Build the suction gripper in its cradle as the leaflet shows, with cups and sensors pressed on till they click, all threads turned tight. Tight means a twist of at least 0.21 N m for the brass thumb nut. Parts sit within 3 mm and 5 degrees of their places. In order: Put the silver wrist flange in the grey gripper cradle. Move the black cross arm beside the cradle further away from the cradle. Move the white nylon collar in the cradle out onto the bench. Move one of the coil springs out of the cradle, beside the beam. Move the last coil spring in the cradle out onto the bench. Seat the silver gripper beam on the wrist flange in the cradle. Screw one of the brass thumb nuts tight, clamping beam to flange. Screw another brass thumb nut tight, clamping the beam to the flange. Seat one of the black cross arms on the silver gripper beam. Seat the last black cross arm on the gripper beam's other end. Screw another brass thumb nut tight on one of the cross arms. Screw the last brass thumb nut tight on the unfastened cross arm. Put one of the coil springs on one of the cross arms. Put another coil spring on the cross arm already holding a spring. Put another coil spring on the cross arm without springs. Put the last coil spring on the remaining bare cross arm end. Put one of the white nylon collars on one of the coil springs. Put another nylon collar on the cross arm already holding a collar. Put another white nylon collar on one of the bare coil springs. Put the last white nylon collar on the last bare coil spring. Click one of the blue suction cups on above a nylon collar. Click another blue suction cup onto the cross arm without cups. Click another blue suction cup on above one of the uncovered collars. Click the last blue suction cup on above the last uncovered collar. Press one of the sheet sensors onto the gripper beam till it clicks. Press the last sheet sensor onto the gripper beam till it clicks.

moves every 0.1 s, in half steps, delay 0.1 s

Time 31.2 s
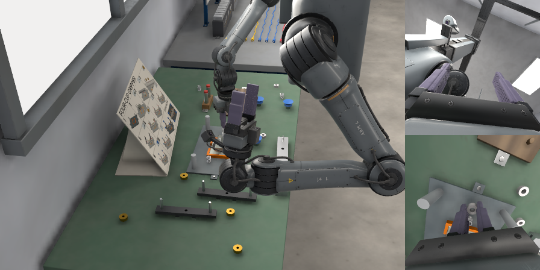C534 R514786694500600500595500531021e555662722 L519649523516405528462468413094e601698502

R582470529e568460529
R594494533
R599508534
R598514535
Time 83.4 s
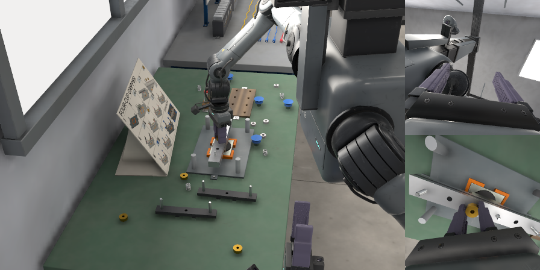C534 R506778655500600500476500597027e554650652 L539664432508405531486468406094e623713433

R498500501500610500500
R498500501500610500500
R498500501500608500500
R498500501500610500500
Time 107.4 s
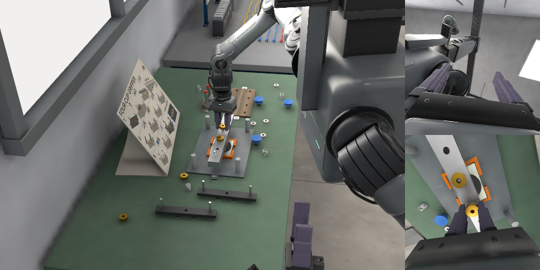C534 R509775670500600500410500543026e556650652 L539664432508405531486468406094e623713433

hold
R500502500
hold
R500502500500506500500
R500502500500546500500
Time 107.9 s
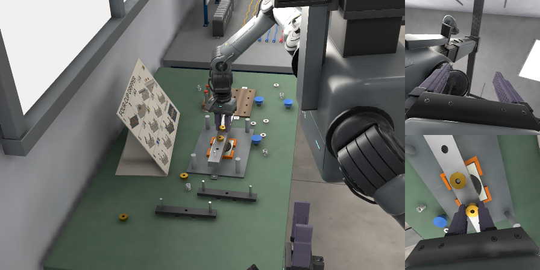C534 R509777670500600500410500543026e555651652 L539664432508405531486468406094e623713433

R500502500500588500500
R500502500500606500500
R500502500500610500500
R500502500500612500500
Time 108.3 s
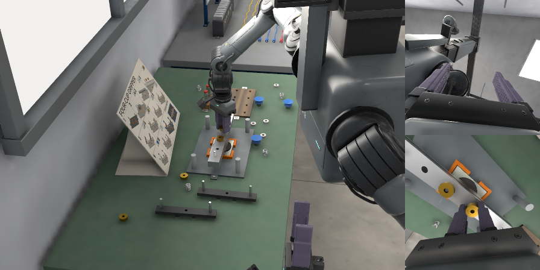C534 R509777670500600500446500584026e555651652 L539664432508405531486468406094e623713433

R500502500500612500500
R500502500500610500500
R500502500500610500500
R500502500500610500500
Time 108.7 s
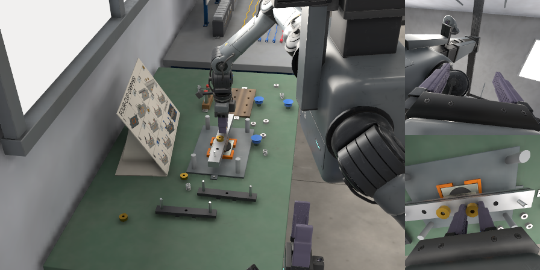C534 R509777670500600500527500596026e555650652 L539664432508405531486468406094e623713433

R500502500500610500500
R500502500500612500500
R500502500500612500500
R500502500500610500500
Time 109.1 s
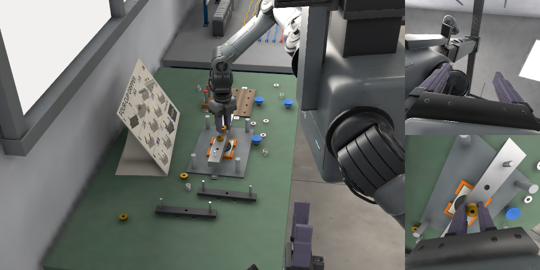C534 R509777670500600500590500543026e555650652 L539664432508405531486468406094e623713433

R500502500500610500500
R500502500500610500500
R500502500500610500500
R500502500500612500500
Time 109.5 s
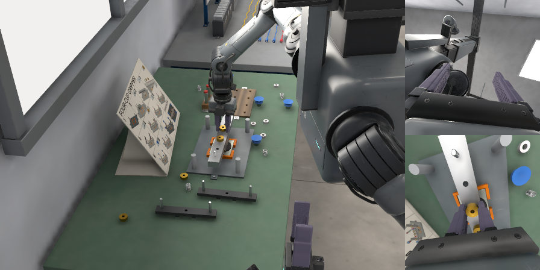C534 R509777670500600500592500462026e555650652 L539664432508405531486468406094e623713433

R500502500500612500500
R500502500500610500500
R500502500500610500500
R500502500500610500500
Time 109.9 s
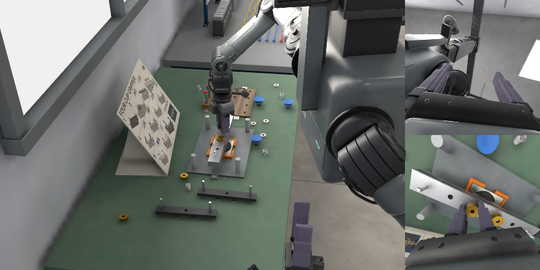C534 R509777670500600500532500405026e555650652 L539664432508405531486468406094e623713433

R500502500500610500500
R500502500500610500500
R500502500500612500500
R500502500500612500500
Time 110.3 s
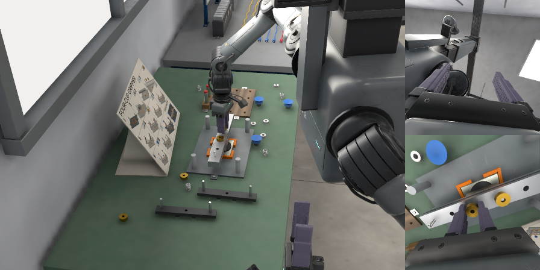C534 R509777670500600500451500413026e555650652 L539664432508405531486468406094e623713433

R500502500500602500510
R500502500500562500508
R500502500500522500500
hold
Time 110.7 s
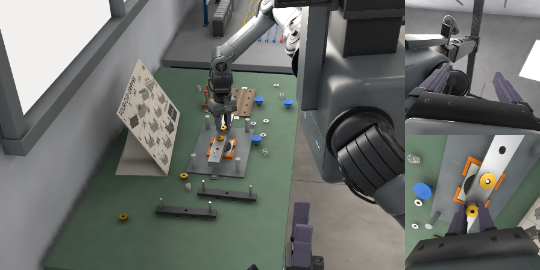C534 R509777670500600500407500464026e555651652 L539664432508405531486468406094e623713433

hold
hold
R500500500500494500500
R500500500500454500500
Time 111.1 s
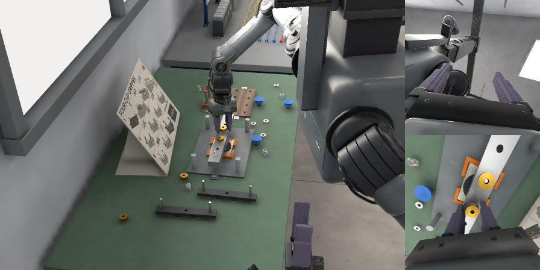C534 R509777670500600500406500466034e555651652 L539664432508405531486468406094e623713433

R500500500500412500500
R500500500500394500500
R500500500500390500500
R500500500500390500500
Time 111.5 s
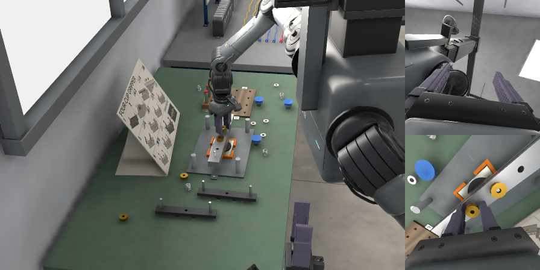C534 R509777670500600500439500421034e555651652 L539664432508405531486468406094e623713433

R500500500500392500500
R500500500500392500500
R500500500500390500500
R500500500500390500500
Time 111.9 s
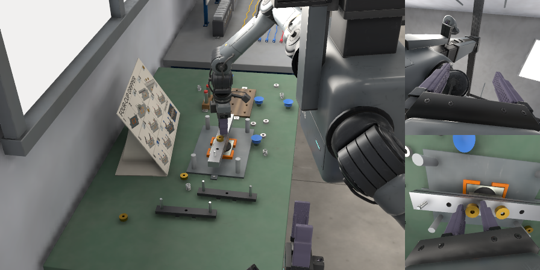C534 R509777670500600500518500402034e555651652 L539664432508405531486468406094e623713433

R500500500500392500500
R500500500500390500500
R500500500500390500500
R500500500500390500500
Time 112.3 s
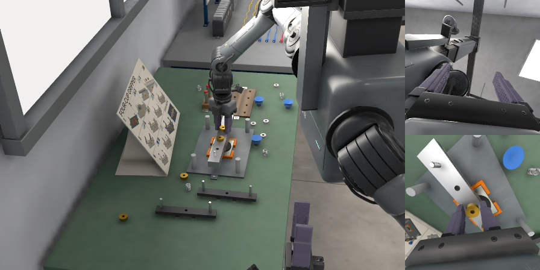C534 R509777670500600500586500449034e555651652 L539664432508405531486468406094e623713433

R500500500500390500500
R500500500500392500500
R500500500500392500500
R500500500500390500500
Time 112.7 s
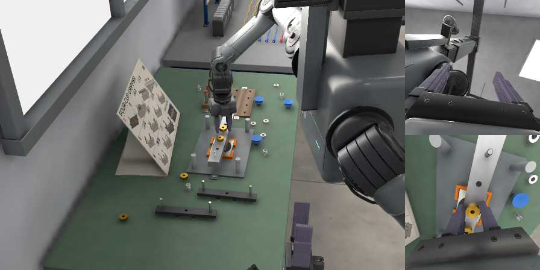C534 R509777670500600500595500530034e555651652 L539664432508405531486468406094e623713433

R500500500500390500500
R500500500500392500500
R500500500500392500500
R500500500500390500500
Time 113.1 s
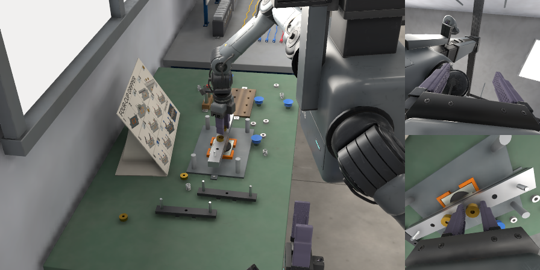C534 R509777670500600500540500591034e554651652 L539664432508405531486468406094e623713433

R500500500498390501500
R500500500498392501500
R501500502500390500500
R500500500500390500500
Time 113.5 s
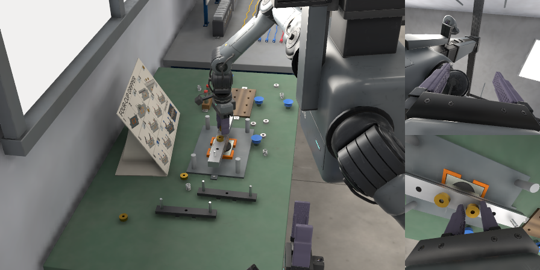C534 R509777670500600500459500591034e555650652 L539664432508405531486468406094e623713433

R500500500500400500466
R500500500500438500500
R500500500500478500500
hold
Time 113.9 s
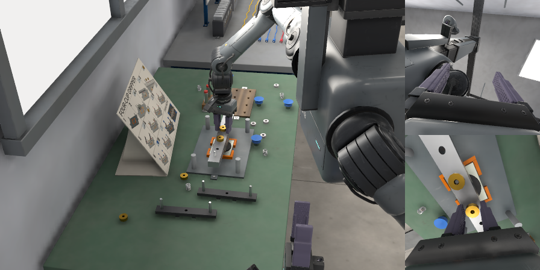C534 R509777670500600500410500544034e555650652 L539664432508405531486468406094e623713433

hold
hold
hold
hold
R500500500500548500500
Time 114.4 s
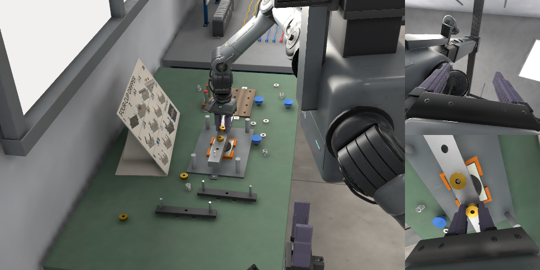C534 R509777670500600500409500542026e555650652 L539664432508405531486468406094e623713433

R500500500500594500500
R500500500500608500500
R500500500500610500500
R500500500500608500500
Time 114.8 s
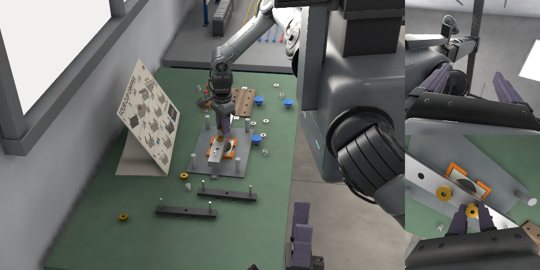C534 R509777670500600500456500590026e555650652 L539664432508405531486468406094e623713433

R500500500500608500500
R500500500500610500500
R500500500500610500500
R500500500500610500500
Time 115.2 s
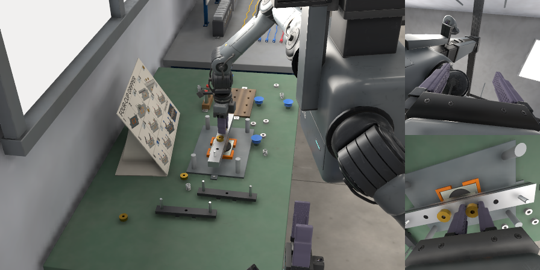C534 R509777670500600500538500593026e554650652 L539664432508405531486468406094e623713433

R500500500500610500500
R500500500500610500500
R500500500500608500500
R500500500500608500500
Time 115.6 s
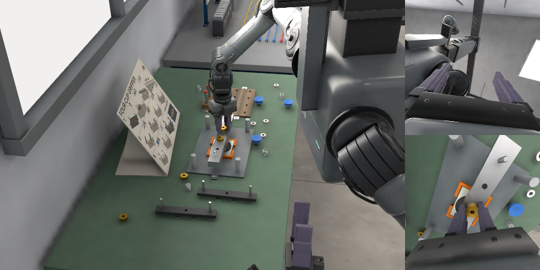C534 R509777670500600500594500533026e554650652 L539664432508405531486468406094e623713433

R500500500500610500500
R500500500500610500500
R500500500500610500500
R500500500500610500500
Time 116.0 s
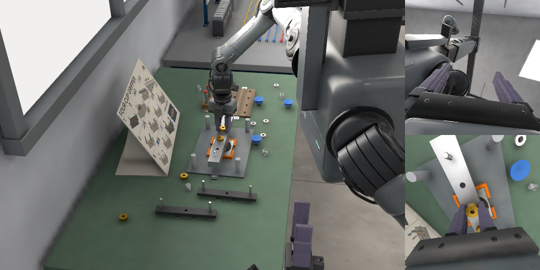C534 R509777670500600500587500451026e554650652 L539664432508405531486468406094e623713433

R500500500500608500500
R500500500500608500500
R500500500500610500500
R500500500500610500500
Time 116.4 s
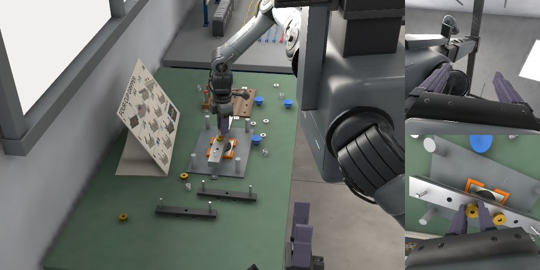C534 R509777670500600500522500402026e554651652 L539664432508405531486468406094e623713433

R500500500500610500500
R500500500500610500500
R500500500500610500500
R500500500500608500500
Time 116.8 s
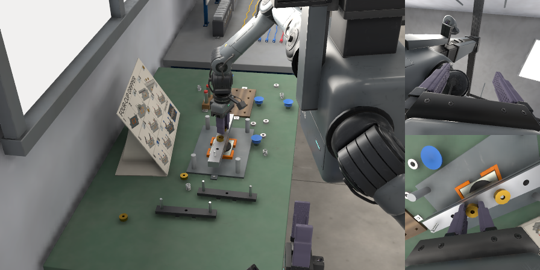C534 R509777670500600500441500419026e554651652 L539664432508405531486468406094e623713433

R500500500500602500510
R500500500500564500508
hold
hold
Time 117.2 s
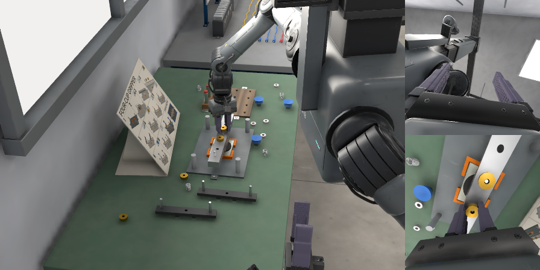C534 R509777670500600500406500466026e554651652 L539664432508405531486468406094e623713433

hold
hold
R500500500500492500500
R500500500500454500500
